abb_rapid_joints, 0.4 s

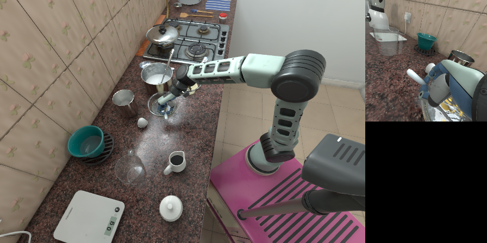R joints -60 14 -33 111 68 57 -71, 658 343 77, -36 26 -90, 39 91 10, 1, tips 15 28 90, 16 46 92, 5 38 53, -9 36 47, -18 35 43. Camera 219 500 742, 46 -27 -85, -52 -86 -1
MoveAbsJ [-59.8,13.8,-33.2,110.7,68.2,56.5,-70.7], vmax, fine, tool0;
g_MoveTo 0.8;
Set_thumb [14.6,28.2,90.3];
Set_index [15.9,45.7,91.9];
Set_middle [5.3,37.7,52.9];
Set_ring [-9.0,36.2,47.0];
Set_little [-18.4,35.1,43.1];

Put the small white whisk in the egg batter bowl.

g_MoveTo 5.8;
Set_thumb [14.4,24.5,90.4];
Set_index [15.6,49.5,92.1];
Set_middle [5.3,37.7,53.1];
Set_ring [-9.1,36.4,46.6];
Set_little [-18.1,35.1,43.1];
